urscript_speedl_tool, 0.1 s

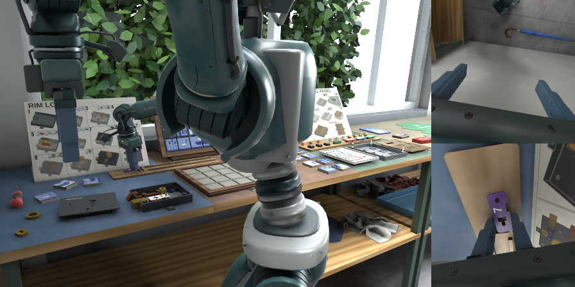R -306 425 1295, 13 99 7, -59 3 80, 25. L -217 133 507, 1 100 0, 43 0 -90, 110. Base. Camera 452, 0 25 97, 100 -2 0

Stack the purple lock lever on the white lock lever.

speedl(in_tool([-0.012, -0.002, -0.086, 0.00, 0.00, 0.00]), a=5) # right
rq_move(254) # right
speedl(in_tool([0.000, 0.000, 0.000, 0.00, 0.00, 0.00]), a=5) # left
rq_move(0) # left
set_base([0.000, 0.000, 0.00])
